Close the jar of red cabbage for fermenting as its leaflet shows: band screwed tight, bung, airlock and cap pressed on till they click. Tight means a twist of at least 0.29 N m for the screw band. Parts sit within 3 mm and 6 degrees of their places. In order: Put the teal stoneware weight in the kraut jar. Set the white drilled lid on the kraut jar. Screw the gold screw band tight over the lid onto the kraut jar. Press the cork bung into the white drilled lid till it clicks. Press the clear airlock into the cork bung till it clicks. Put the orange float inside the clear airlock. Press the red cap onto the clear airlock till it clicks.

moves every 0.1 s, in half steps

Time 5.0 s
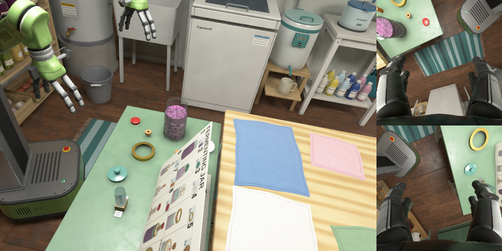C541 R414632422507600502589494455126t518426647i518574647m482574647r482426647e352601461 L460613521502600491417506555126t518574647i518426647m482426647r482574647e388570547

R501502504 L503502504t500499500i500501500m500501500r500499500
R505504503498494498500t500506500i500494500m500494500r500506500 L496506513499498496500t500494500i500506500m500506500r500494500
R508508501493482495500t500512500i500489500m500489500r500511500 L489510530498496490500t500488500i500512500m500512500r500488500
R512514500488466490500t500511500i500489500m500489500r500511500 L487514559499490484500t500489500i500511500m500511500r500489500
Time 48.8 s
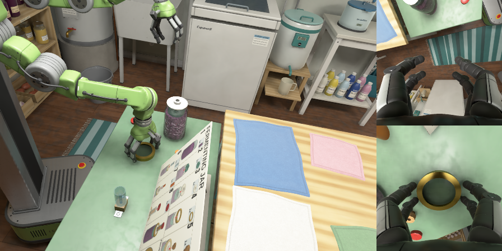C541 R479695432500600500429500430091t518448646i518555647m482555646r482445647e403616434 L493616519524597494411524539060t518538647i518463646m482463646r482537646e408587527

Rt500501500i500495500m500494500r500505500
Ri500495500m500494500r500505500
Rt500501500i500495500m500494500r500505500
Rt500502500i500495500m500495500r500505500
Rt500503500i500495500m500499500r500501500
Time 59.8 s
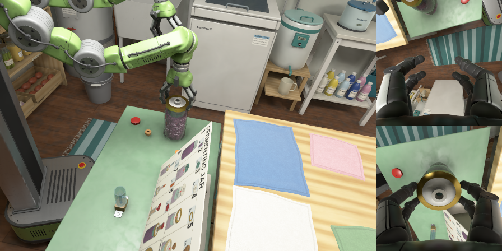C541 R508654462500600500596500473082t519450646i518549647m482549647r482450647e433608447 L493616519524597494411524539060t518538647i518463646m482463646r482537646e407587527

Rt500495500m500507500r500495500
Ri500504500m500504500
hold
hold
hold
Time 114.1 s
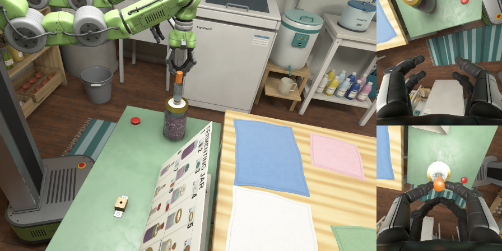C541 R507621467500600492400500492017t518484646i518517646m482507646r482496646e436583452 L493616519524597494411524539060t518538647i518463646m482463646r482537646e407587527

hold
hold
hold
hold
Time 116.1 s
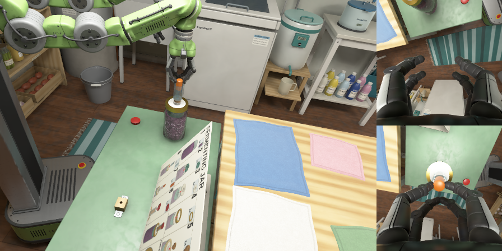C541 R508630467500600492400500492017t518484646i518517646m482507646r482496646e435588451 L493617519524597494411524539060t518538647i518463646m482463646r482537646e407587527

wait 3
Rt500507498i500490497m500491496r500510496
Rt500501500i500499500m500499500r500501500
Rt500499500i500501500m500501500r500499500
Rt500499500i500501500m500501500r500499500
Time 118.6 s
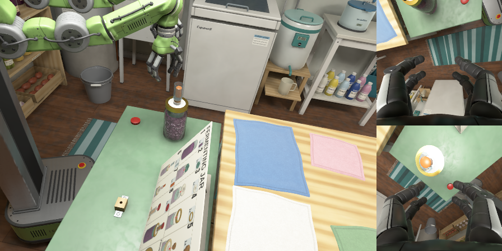C541 R491631470501600495426498433055t518464647i518536647m482535646r482465647e420589449 L493616519524597494411524539060t518538647i518463646m482463646r482537646e408587527

R416568522503416506500
R424576519505416505500
R432578517505418503500
R437586514503424504500
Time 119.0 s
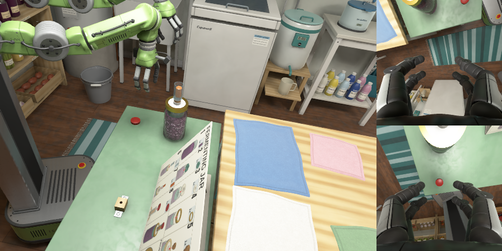C541 R475646474501600499479499402055t518464647i518536647m482536646r482464647e404597446 L493616519524597494411524539060t518538647i518463646m482463646r482537646e408587527

R443590511502438502500
R453594510502464502500
R463598508502488500500
R475596506
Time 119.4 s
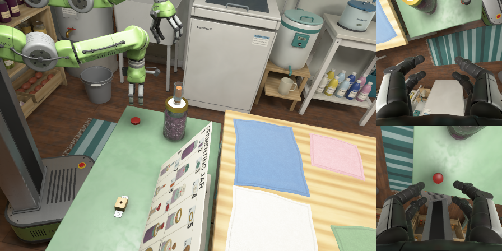C541 R465666476500600499509500400055t518464647i518536647m482536646r482464647e396606444 L493616519524597494411524539060t518538647i518463646m482463646r482537646e408587527

R483590505
R492570503
R496548501
R498522500
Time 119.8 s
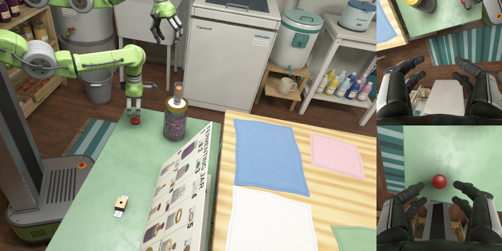C541 R463682477500600500509500400055t518464647i518536647m482536646r482464647e394612444 L493616519524597494411524539060t518538647i518463646m482463646r482537646e408587527

hold
R498498498
hold
hold
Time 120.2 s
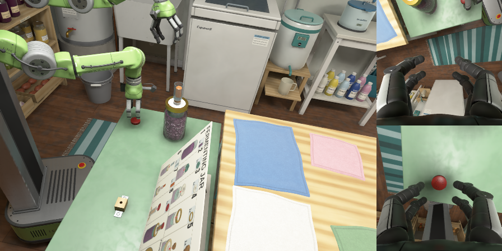C541 R463683477500600500508500400055t518464647i518536647m482536646r482464647e394612443 L493616519524597494411524539060t518538647i518463646m482463646r482537646e408587527

hold
R500514500t500505500i500495500m500495500r500505500
R502532500
R500544500t500501500i500499500m500499500r500501500
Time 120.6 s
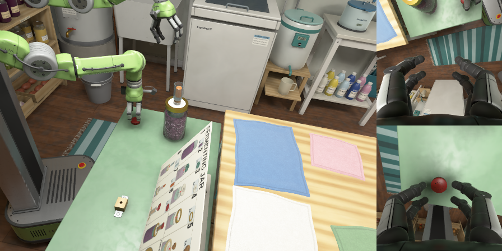C541 R464687477500600500508500400048t518468647i518532647m482532646r482468647e395613444 L493616519524597494411524539060t518538647i518463646m482463646r482537646e408587527

R500546500t500504499i500494499m500494499r500506499
R498540500t500502500i500498500m500498500r500502500
R498528500t500504499i500495499m500495499r500505499
R498512500t500500501i500501500m500501500r500499500
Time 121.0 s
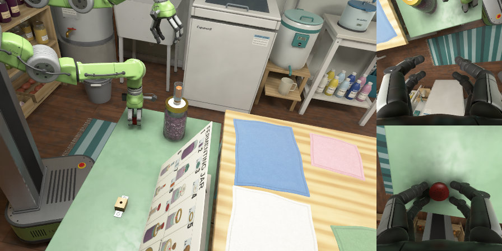C541 R464695477500600500508500400042t518471646i518529646m482529646r482471646e396615444 L493616519524597494411524539060t518538647i518463646m482463646r482537646e408587527

hold
Rm500502501
Rt500499500
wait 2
Rt500505499i500496500m500495500r500504500
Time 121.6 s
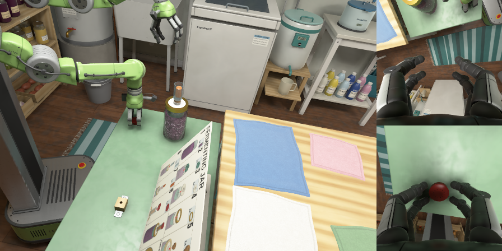C541 R464695477500600500508500400044t518470647i518530646m482530646r482470646e396616444 L493616519524597494411524539060t518538647i518463646m482463646r482537646e408587527

Rt500505500
Rt500505500i500496500r500504500
R498502500t500504500i500496500m500495500r500504500
Rt500505500i500496500r500504500
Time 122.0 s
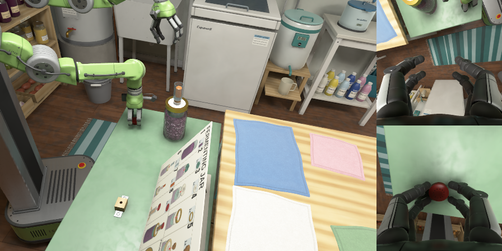C541 R464695477500600500508500400032t518477646i518525646m482526646r482475646e396615444 L493616519524597494411524539060t518538647i518463646m482463646r482537646e408587527

Rt500505500i500496500m500495500r500504500
Rt500505500i500496500r500504500
Rt500505500i500496500m500496500r500504500
Rt500499500i500496500m500500501r500504500
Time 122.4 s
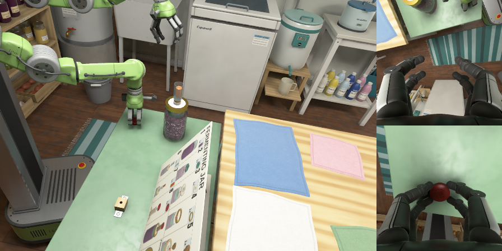C541 R464695477500600500508500400024t518481647i518522647m482524647r482479646e396615444 L493616519524597494411524539060t518538647i518463646m482463646r482537646e408587527

Rt500501500i500499500m500499500r500500501
Rt500504498i500495498m500494498r500504498
Rt500507498i500494498m500493498r500506498
Rt500506498i500494498
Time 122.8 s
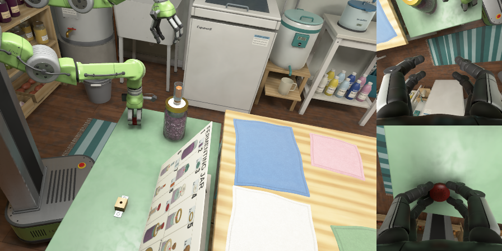C541 R464695477500600500508500400022t518482646i518521646m482523646r482480646e396616444 L493616519524597494411524539060t518538647i518463646m482463646r482537646e408587527

hold
Rt500504499
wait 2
R498478498
R498452498
R504420499
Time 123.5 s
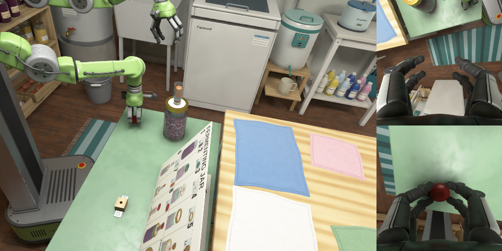C541 R464691477500600500508500400022t519482646i518521646m482523646r482480646e395614444 L493617519524597494411524539060t518538647i518463646m482463646r482537646e408587527

R506402499
R513390496
R521388492
R531388491
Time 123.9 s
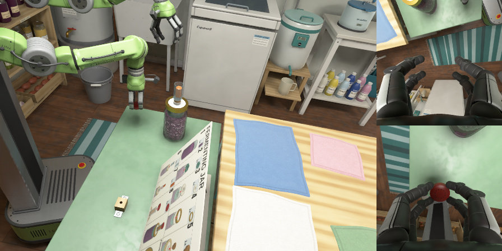C541 R467669476501600501508500400022t519482646i518521646m482523646r482480646e396608444 L493616519524597494411524539060t518538647i518463646m482463646r482537646e408587527

R539392488
R546394484
R550398482
R558400480
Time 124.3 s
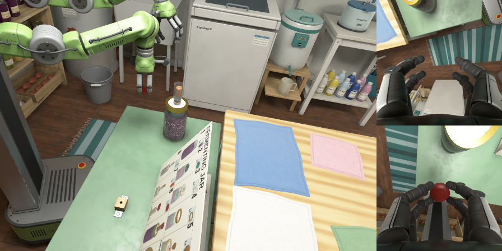C541 R476647473500600500508500400022t519482646i518521646m482523646r482480646e405597445 L493616519524597494411524539060t518538647i518463646m482463646r482537646e408587527

R562406480
R567410477
R571414474
R573416474
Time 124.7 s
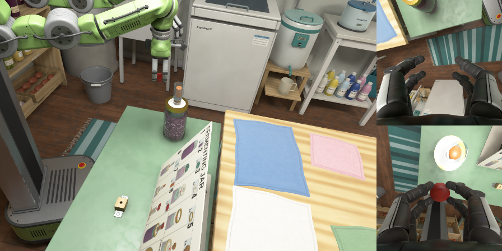C541 R491628468500600500508500400022t519482646i518521646m482523646r482480646e419584447 L493616519524597494411524539060t518538647i518463646m482463646r482537646e408587527

R573428474
R567474477
R558522480
R533546489
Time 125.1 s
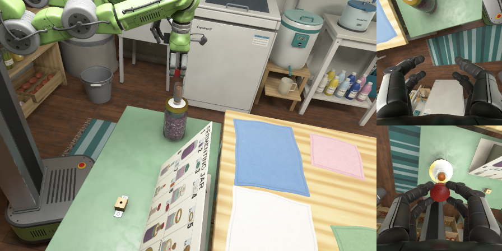C541 R506622463499600500508500400022t519482646i518521646m482523646r482480646e432576447 L493616519524597494411524539060t518538647i518463646m482463646r482537646e408588527

R511544494
R498528498
hold
hold
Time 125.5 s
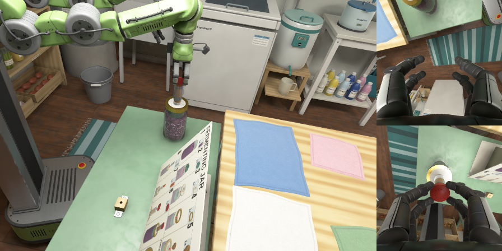C541 R508628462500600500508500400022t519483646i518521646m482523646r482480646e433580447 L493616519524597494411524539060t518538647i518463646m482463646r482537646e407588527

hold
R498500502
hold
hold
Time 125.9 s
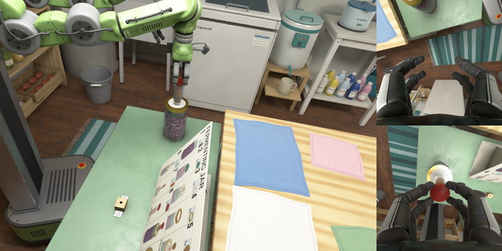C541 R508628462500600500508500400022t519483646i518521646m482523646r482480646e433580447 L493616519524597494411524539060t518538647i518463646m482463646r482537646e408587527

hold
hold
hold
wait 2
R500500500
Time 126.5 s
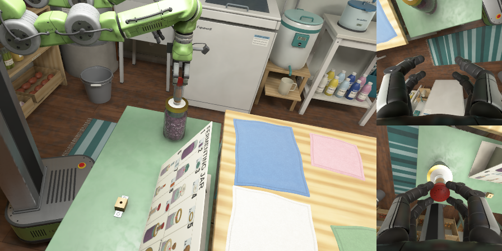C541 R508628462500600500508500400022t519483646i518521646m482523646r482480646e433580447 L493616519524597494411524539060t518538647i518463646m482463646r482537646e408587527

R500502498
R500502498
R498502500
R496502501
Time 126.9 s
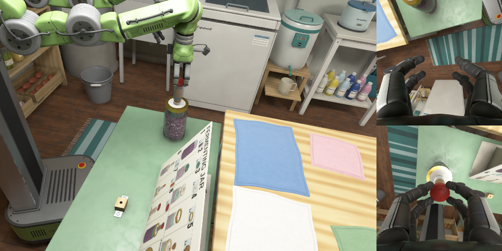C541 R508629462500600500508500400022t519483646i518521646m482523646r482480646e433580447 L493616519524597494411524539060t518538647i518463646m482463646r482537646e408587527

R496504501
R496504501
R496504501
hold
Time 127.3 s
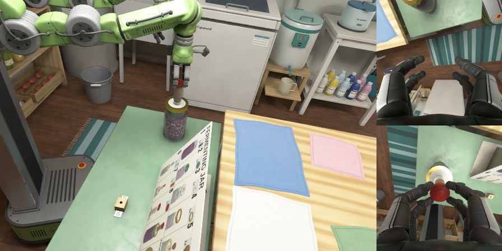C541 R508630462500600500508500400022t519483646i518521646m482523646r482480646e433581447 L493616519524597494411524539060t518538647i518463646m482463646r482537646e408587527

R498502500
hold
hold
hold
R496500501t499508497i501489496m501487496r501511496
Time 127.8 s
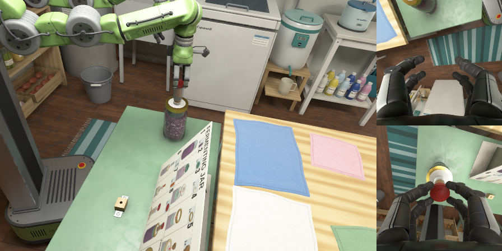C541 R508631462500600500508500400022t519483646i518520646m482523646r482480646e433581447 L493616519524597494411524539060t518538647i518463646m482463646r482537646e408587527

R494504501t499513495i501481493m501480493r501519493
R494508501498500502500t499515494i501479492m501477491r501522491
R494508501t500514494i500480492
R494510501500500502500
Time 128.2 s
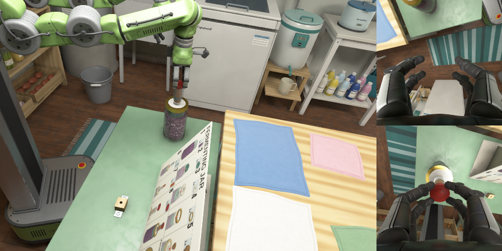C541 R508632462499600499508499400017t519485646i518518645m482521646r482481645e433581447 L493616519524597494411524539060t518538647i518463646m482463646r482537646e408587527

R494514501500500502500
R494516499501500504500
R494520499
R494522499499500504500
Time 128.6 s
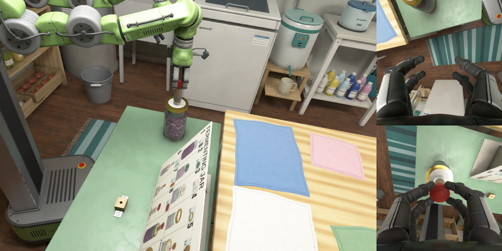C541 R508633462498600500508500400017t519485645i518518645m482521645r482481645e434582447 L493616519524597494411524539060t518538647i518463646m482463646r482537646e408587527

R492526499
R500500500500500500500
R498498500
hold
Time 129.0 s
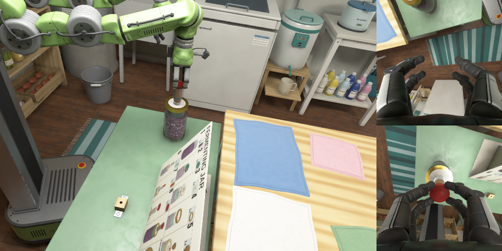C541 R508632462498600499508500400017t519485645i518518645m482521645r482481645e434581447 L493617519524597494411524539060t518538647i518463646m482463646r482537646e408588527

hold
hold
hold
R496498501
hold
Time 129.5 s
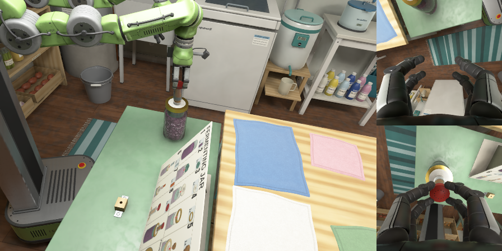C541 R508632462498600499508499400017t519485645i518518645m482521645r482481646e434581447 L493616519524597494411524539060t518538647i518463646m482463646r482537646e408587527

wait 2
Ri500482493m500480493r500520492
Rt499506498i500491497m500490497r500510497
Rt500499500i500499500m500499500r500500501
Ri500501500m500501500r500499500
Rt500499500i500501500m500501500r500499500
Rt500499500i500502500m500502500r500499500
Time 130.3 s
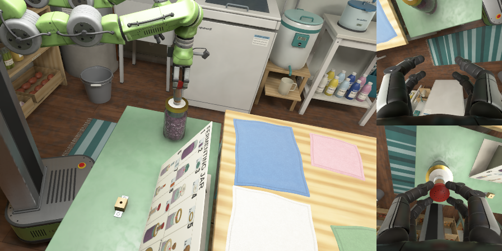C541 R508632462498600499508500400021t520483646i518520645m482523646r482478646e434581447 L493616519524597494411524539060t518538647i518463646m482463646r482537646e408587527

Rt500497500i500503500m500503500r500497500
Rt499489500i500509501m500508500r500492500
Rt499487500i500511501m500508500r500490500
R498498500t499492500i500507501m500505500r500495500
